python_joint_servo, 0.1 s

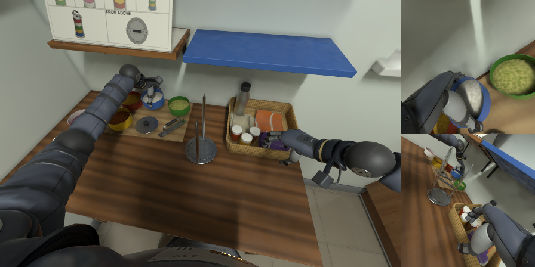R joints 60 80 -76 135 57 -33 24, 427 -196 148, 18 17 -97, 72 65 24, 59, tips 15 10 125, 24 84 126, 7 84 126, -10 40 66, -21 39 60. L joints 53 32 -36 61 40 -63 12, 721 332 77, 0 1 -100, -100 0 0, 96, tips 16 13 121, 21 -107 122, 4 -107 125, -13 -104 122, -28 -107 100. Torso joints 693. Base. Head 8 52. Camera 125 11 597, 61 9 -79, 14 -99 0
right.servo_j([1.040, 1.404, -1.332, 2.358, 0.987, -0.577, 0.418])
right.gripper.move(0.059)
right.move_thumb(0.015, 0.010, 0.125)
right.move_index(0.024, 0.084, 0.126)
right.move_middle(0.007, 0.084, 0.126)
right.move_ring(-0.010, 0.040, 0.066)
right.move_little(-0.021, 0.039, 0.060)
left.servo_j([0.933, 0.555, -0.632, 1.068, 0.694, -1.098, 0.212])
left.gripper.move(0.096)
left.move_thumb(0.016, 0.013, 0.121)
left.move_index(0.021, -0.107, 0.122)
left.move_middle(0.004, -0.107, 0.125)
left.move_ring(-0.013, -0.104, 0.122)
left.move_little(-0.028, -0.107, 0.100)
torso.move(0.693)
base.move(0.000, 0.000, 0.000)
head.move(0.140, 0.908)

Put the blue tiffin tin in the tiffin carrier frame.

right.servo_j([1.040, 1.406, -1.331, 2.361, 0.985, -0.578, 0.420])
right.move_ring(-0.010, 0.040, 0.067)
right.move_little(-0.021, 0.040, 0.059)
left.servo_j([0.902, 0.608, -0.640, 1.165, 0.728, -1.121, 0.226])
left.gripper.move(0.091)
left.move_thumb(0.012, 0.001, 0.123)
left.move_index(0.020, -0.099, 0.124)
left.move_middle(0.005, -0.091, 0.127)
left.move_ring(-0.012, -0.097, 0.123)
head.move(0.142, 0.908)
